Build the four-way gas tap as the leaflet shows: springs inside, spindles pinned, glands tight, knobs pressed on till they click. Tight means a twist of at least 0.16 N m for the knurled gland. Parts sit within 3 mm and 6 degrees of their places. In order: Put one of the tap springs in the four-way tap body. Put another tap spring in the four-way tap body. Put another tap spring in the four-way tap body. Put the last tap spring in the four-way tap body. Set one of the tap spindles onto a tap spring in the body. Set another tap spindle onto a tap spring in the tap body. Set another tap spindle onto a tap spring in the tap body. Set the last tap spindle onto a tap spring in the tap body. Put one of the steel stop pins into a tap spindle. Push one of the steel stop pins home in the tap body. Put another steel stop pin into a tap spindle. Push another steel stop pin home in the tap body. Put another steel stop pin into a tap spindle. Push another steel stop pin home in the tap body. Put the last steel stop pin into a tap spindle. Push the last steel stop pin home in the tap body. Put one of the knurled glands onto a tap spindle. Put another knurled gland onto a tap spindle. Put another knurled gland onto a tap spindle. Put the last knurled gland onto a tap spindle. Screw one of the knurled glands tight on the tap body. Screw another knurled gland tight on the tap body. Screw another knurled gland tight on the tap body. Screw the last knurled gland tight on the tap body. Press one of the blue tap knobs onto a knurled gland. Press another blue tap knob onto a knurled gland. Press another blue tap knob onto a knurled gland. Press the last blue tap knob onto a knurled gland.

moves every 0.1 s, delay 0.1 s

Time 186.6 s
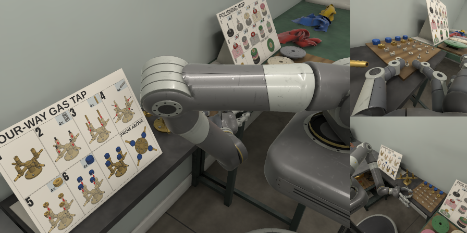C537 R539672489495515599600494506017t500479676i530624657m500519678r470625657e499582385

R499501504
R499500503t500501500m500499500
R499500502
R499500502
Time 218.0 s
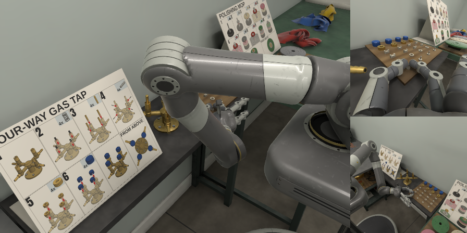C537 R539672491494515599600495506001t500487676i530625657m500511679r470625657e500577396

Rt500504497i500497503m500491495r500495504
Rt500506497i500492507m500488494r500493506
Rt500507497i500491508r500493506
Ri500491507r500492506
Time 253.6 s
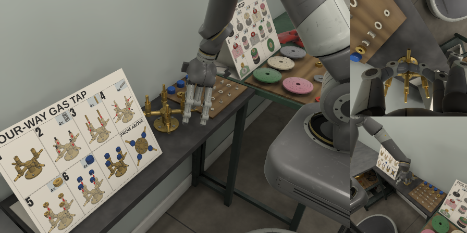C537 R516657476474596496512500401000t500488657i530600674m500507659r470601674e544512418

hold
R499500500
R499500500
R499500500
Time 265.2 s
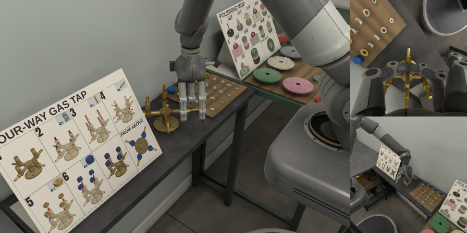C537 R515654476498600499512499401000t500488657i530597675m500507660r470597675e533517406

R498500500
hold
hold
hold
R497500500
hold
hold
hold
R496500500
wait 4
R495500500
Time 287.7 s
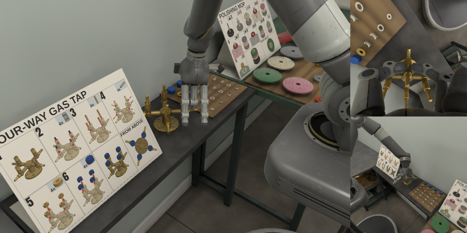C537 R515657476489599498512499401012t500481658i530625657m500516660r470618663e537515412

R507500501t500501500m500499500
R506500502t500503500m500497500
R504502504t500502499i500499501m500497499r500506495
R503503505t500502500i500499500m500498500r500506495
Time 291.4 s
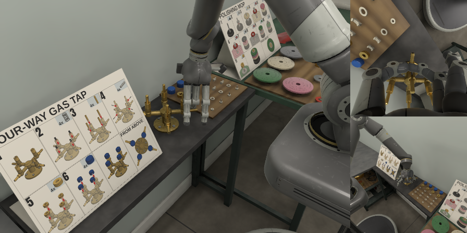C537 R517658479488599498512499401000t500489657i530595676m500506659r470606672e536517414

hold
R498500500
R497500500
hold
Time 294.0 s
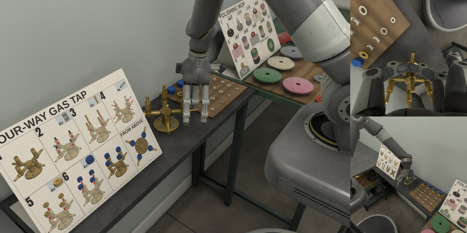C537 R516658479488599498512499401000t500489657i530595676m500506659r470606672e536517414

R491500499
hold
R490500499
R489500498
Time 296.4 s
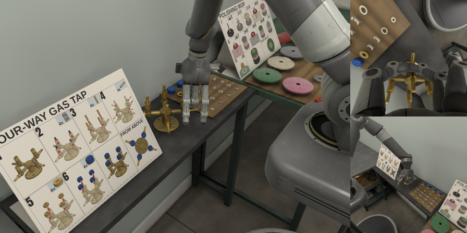C537 R516658479488599497512499401000t500489657i530595676m500506659r470606672e536517414

hold
R486500497
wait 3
R486500497
R485500497
R484500497
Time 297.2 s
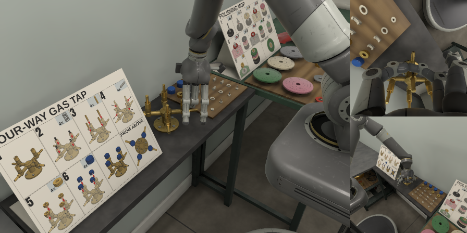C537 R516658479488599497512499401000t500489657i530595676m500506659r470606672e535518414

hold
R483500497
hold
hold
R482500496
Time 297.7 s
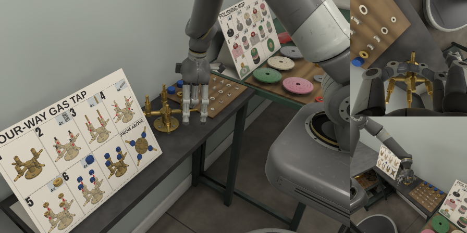C537 R516658479488599497513499401000t500489657i530595676m500506659r470606672e535518414

hold
R481500496
R480500496
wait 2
R479500496
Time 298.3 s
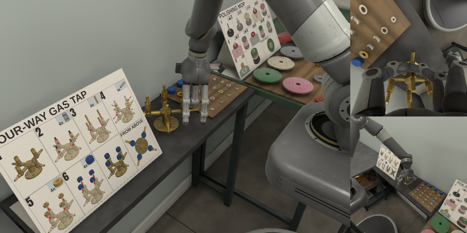C537 R516658479488599497513499401000t500489657i530595676m500506659r470606672e535518414

hold
hold
hold
hold
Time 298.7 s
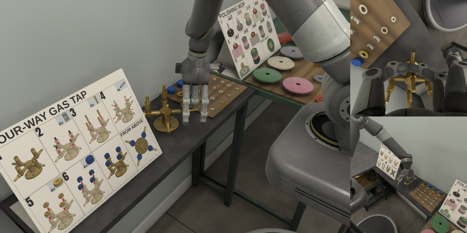C537 R516658479488599497513499401000t500489657i530595676m500506659r470606672e535518414

Rm500487493
hold
hold
hold
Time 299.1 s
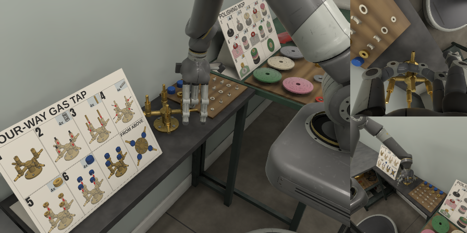C537 R516658479488599497513499401000t500489657i530595676m500506659r470606672e535518414

hold
R480501496
R481501497
R483501497
R486501497501501499500
R489501497
R493501498
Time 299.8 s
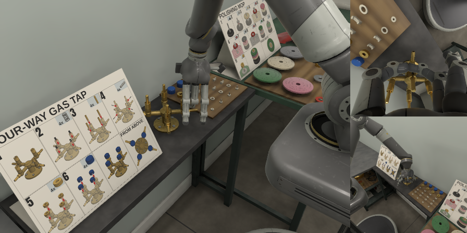C537 R516658479489599498512499401000t500489657i530595676m500506659r470606672e535517414

R496502498
R499502499
R502502500
R504502500
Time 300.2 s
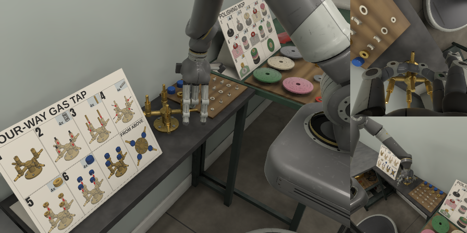C537 R516658479489599498512499401000t500489657i530595676m500506659r470606672e536517414

R506501500
R505500501m500487492
R504500501
hold
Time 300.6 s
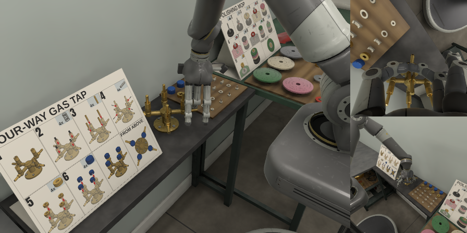C537 R518659479489599498512500401000t500489657i530595676m500506659r470606672e536517415

hold
R500500499
R499500499
hold
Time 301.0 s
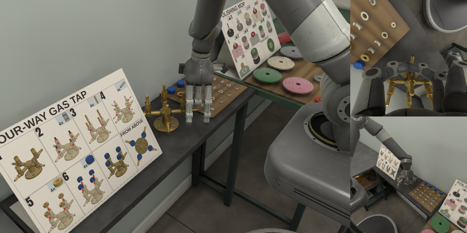C537 R519659479489599498512500401000t500489657i530595676m500506659r470606672e536517414

R500500500
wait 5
R499501500
R498501500
hold
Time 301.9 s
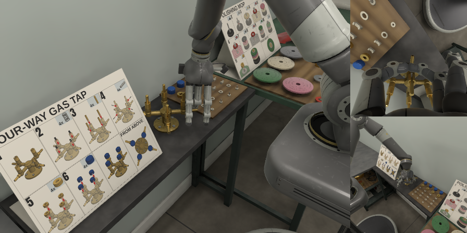C537 R519659479489599498512500401000t500489657i530595676m500506659r470606672e536517415

R499500499
R498501499
hold
R499500500
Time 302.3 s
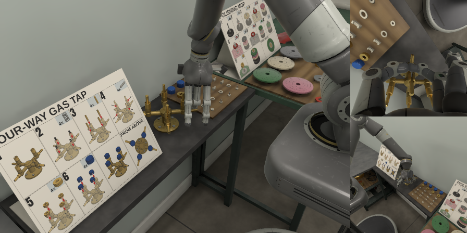C537 R518659479489599498512500401000t500489657i530595676m500506659r470606672e536517414

R499500500
R498500500
hold
R499499499
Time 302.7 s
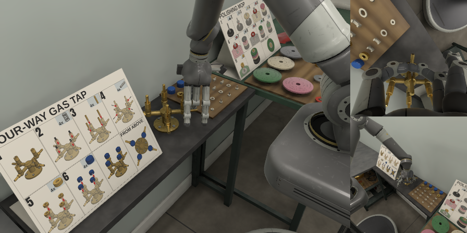C537 R517659479489599498512500401000t500489657i530595676m500506659r470606672e535518414

R499499499
R499499500
R499498500
R499498500
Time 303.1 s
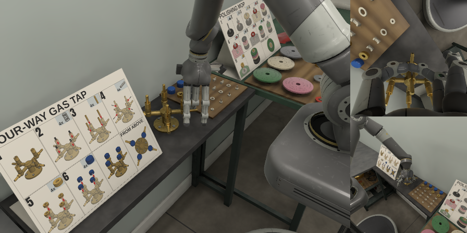C537 R517659479489599498512500401000t500489657i530595676m500506659r470606672e536517414

R498499499
hold
R497499500
hold
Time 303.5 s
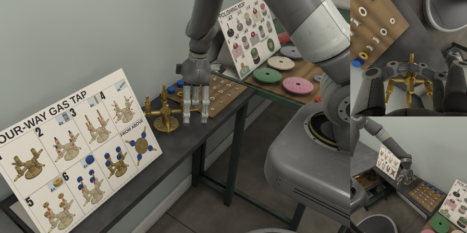C537 R517659479489599498512499401000t500489657i530595676m500506659r470606672e536517414

R496500500
hold
R496500500
hold
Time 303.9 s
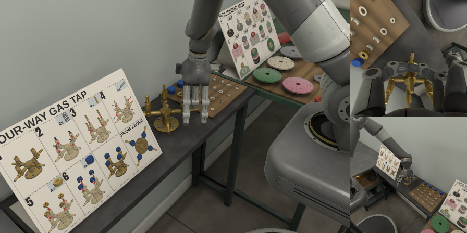C537 R516659479489599498512499401000t500489657i530595676m500506659r470606672e535517414

R495500499
hold
R496499500
hold
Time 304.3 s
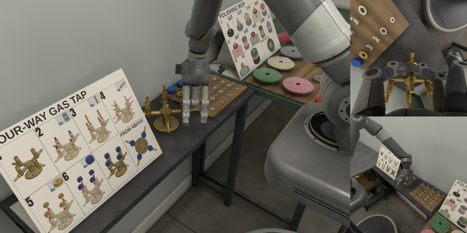C537 R516659479489599498512499401000t500489657i530595676m500506659r470606672e535517414

hold
hold
hold
hold
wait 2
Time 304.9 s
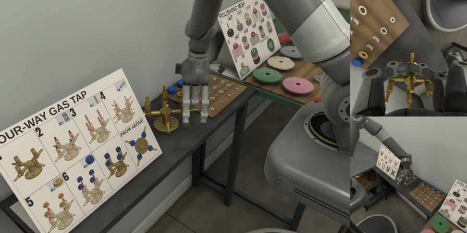C537 R516658479489599498512499401000t500489657i530595676m500506659r470606672e535517414

hold
hold
hold
hold
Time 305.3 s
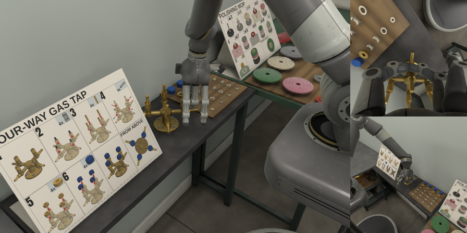C537 R516658479489599498512499401000t500489657i530595676m500506659r470606672e535517414

hold
hold
hold
hold
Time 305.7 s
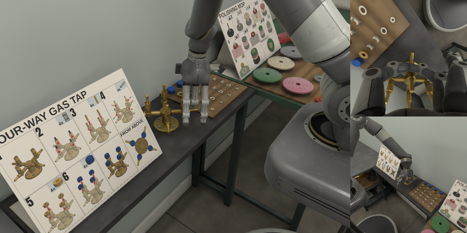C537 R516658479489599498512499401000t500489657i530595676m500506659r470606672e535517414

hold
hold
hold
R495500500
hold
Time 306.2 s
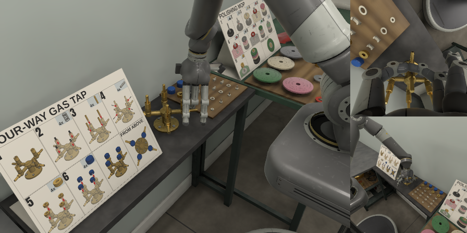C537 R516658479489599498512499401000t500489657i530595676m500506659r470606672e535517414

R494499500
hold
R493500499
hold
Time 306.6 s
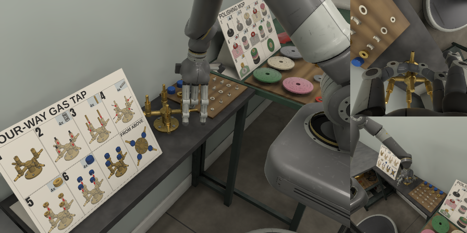C537 R516658479489599498512499401000t500489657i530595676m500506659r470606672e535517414

hold
hold
hold
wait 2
R495499500
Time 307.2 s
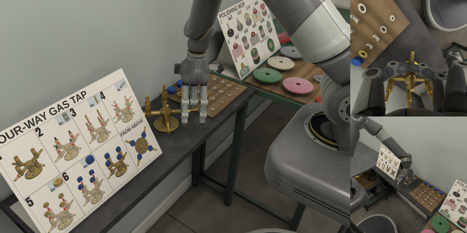C537 R515658479489599498512499401000t500489657i530595676m500506659r470606672e535517413

hold
R494500500
hold
R494500500
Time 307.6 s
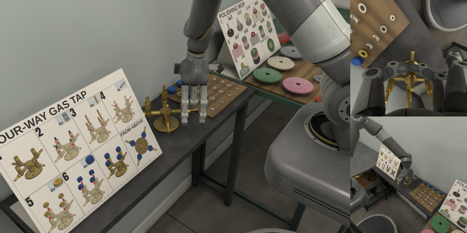C537 R515658479489599498512499401000t500489657i530595676m500506659r470606672e535518413

hold
hold
hold
R493500499
hold
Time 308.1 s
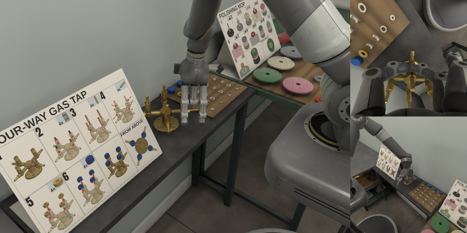C537 R515658479489599498512499401000t500489657i530595676m500506659r470606672e535518413

R492499500
hold
R491500499
R491500499
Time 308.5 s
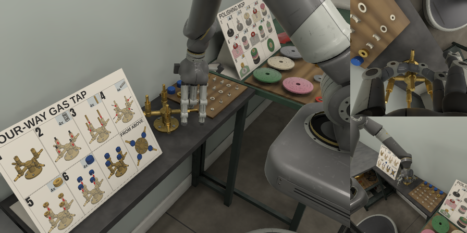C537 R515658479489599498512499401000t500489657i530595676m500506659r470606672e535518413

hold
hold
hold
R490499499
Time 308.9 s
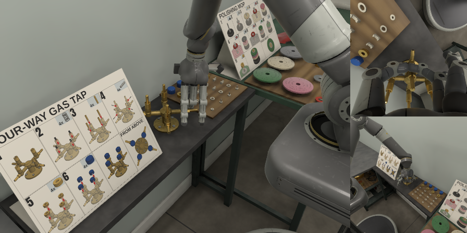C537 R515659479489599498512499401000t500489657i530595676m500506659r470606672e535518413

hold
R489500499
hold
hold
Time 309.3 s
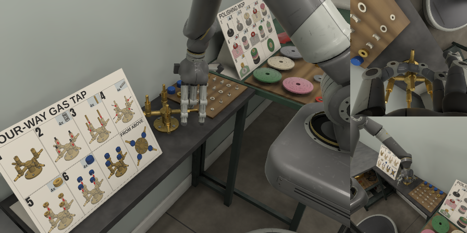C537 R515659479489599498512499401000t500489657i530595676m500506659r470606672e535518413

R488499498
hold
hold
hold
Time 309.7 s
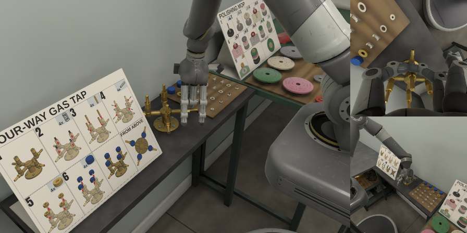C537 R515658479489599498512499401000t500489657i530595676m500506659r470606672e535518413

hold
hold
hold
hold
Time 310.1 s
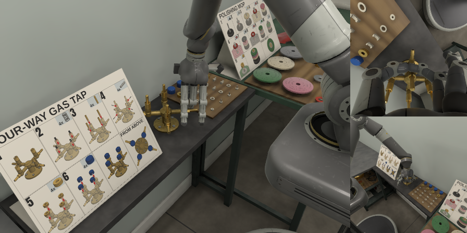C537 R515658479489599498512499401000t500489657i530595676m500506659r470606672e535518413

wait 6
R491500499
R493500499
R497500500
R501499501
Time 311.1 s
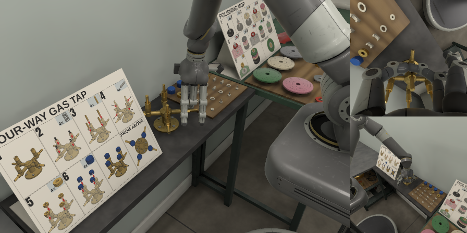C537 R515658479489599498512499401000t500489657i530595676m500506659r470606672e535517414

R505499501
R508499501
R510498501
R508497501
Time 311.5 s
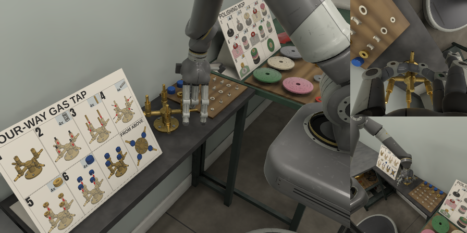C537 R517658479489599498512500401000t500489657i530595676m500506659r470606672e536516414

R506498501
R504498501
hold
R500500499
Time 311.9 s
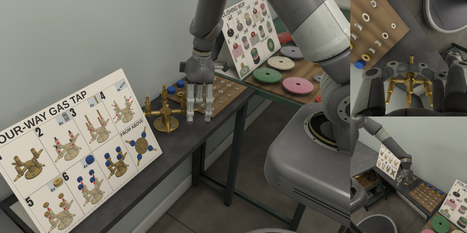C537 R520657479489599498512500401000t500489657i530595676m500506659r470606672e537516414

hold
hold
hold
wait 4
R501496501501497500500
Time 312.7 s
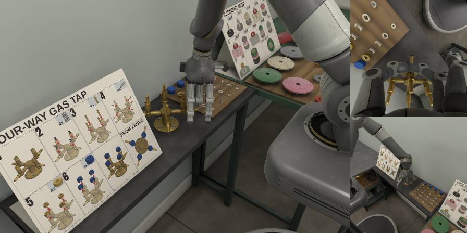C537 R520657479489599498512500401000t500489657i530595676m500506659r470606672e537516414

R502492502503494500500
R503487503505490501500
R505485503506488501500
R507485504506487500500
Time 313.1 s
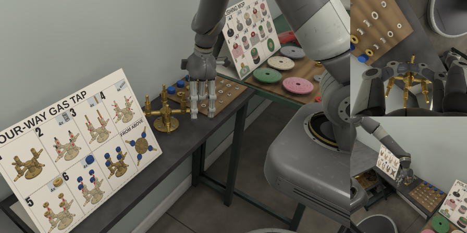C537 R521652480488599503526506404000t500489657i530595676m500506659r470606672e542511411

R508487505506487500500
R509489506506487500500
R511490506507486500500
R511491506507486500500
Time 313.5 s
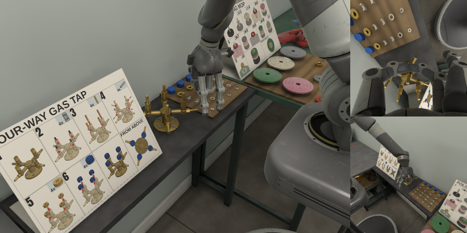C537 R525647483486599510546516412000t500489657i530595676m500506659r470606672e549507409

R510490506506488500500
R509491505505489500500
R508493504505490500500
R506495503504493500500
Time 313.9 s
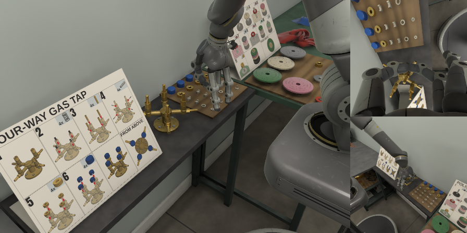C537 R530643485484597516560523424000t500489657i530595676m500506659r470606672e556503409

R504496502502495500500
R502498501501498500500
hold
R500500500500500500500
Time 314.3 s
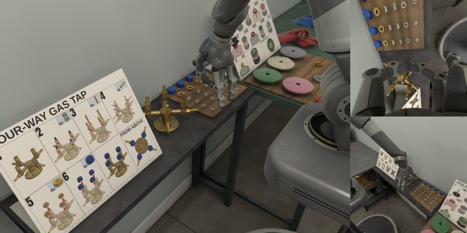C537 R530642486483597518564525427000t500489657i530595676m500506659r470606672e558502409

hold
hold
R500501501
R501502501501500499500
R503504503503499498500
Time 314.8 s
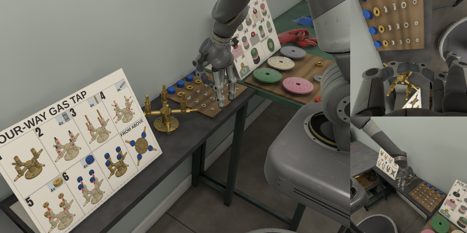C537 R531642486483597518564525427000t500489657i530595676m500506659r470606672e557502409

R504507504504499497500e498502503
R505510505504499497500
R506511506506498496500
R507512507507498494500
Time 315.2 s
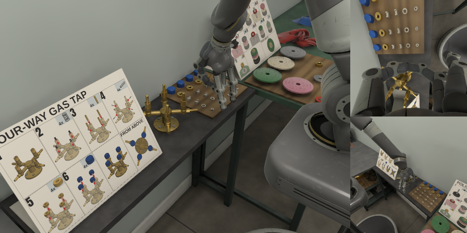C537 R533646489488596525567526431000t500489657i530595676m500506659r470606672e555504410

R507513508508497494500
R509514509509496493500
R511513509510496492500
R511513509511495492500
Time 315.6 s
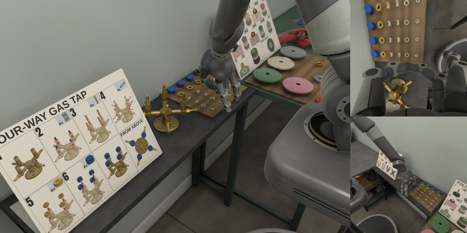C537 R537652493496593537574527438000t500489657i530595676m500506659r470606672e549507411

R511513509511495491500
R512512509511494491500
R511510509512493490500
R511508509513493490500
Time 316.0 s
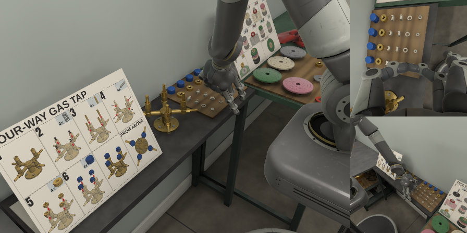C537 R543658498505585552583526450000t500489657i530595676m500506659r470606672e541513413

R510507507513492490500
R510505506512492491500e483515503
R509503505512492491500e484515504
R507502504512492491500e483517503
